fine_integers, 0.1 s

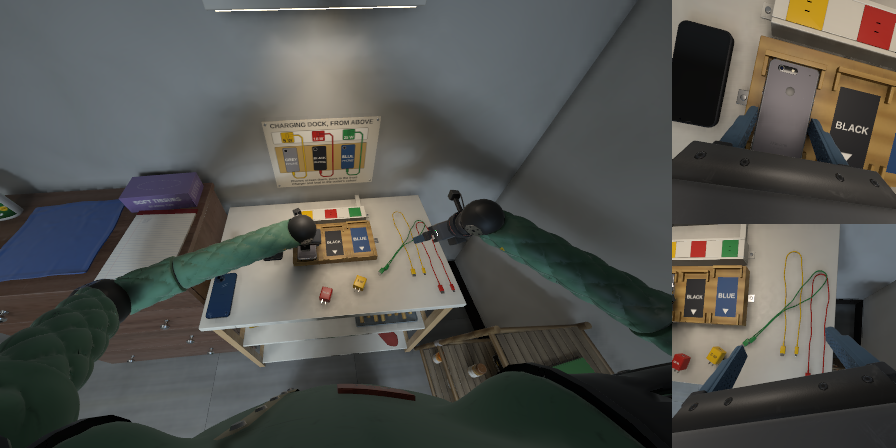R 566 -364 999, 45 12 -88, 25 -97 0, 110. L 681 44 847, 39 0 -92, -1 -100 -1, 70. Base. Head -6 50. Camera 135 -12 1612, 64 -7 -77, -10 -99 0
56585,-36412,99913,-29659,-3824,-7383,11000,68129,4439,84660,-30715,158,-6281,7044,0,0,0,-1049,8721

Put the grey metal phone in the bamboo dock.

56658,-36402,99888,-29662,-3822,-7375,11000,68338,4445,84295,-30626,147,-6818,6044,23,5,-1,-1046,8713
